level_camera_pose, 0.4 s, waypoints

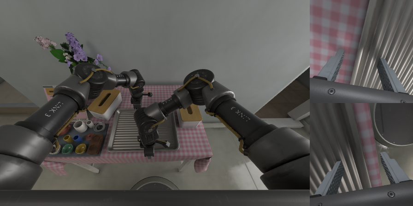R -27 656 207, 0 100 0, 2 0 -100, 68. L -111 656 493, 0 100 0, 2 0 -100, 62. Base. Head 0 50. Camera 678, 0 77 64, 100 0 0
R493664302500600500502500400068 L472664373500600500502500400062 B500500500 E500500

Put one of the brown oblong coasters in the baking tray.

R498650304500600500509500400068 L468654368500600500513500401062
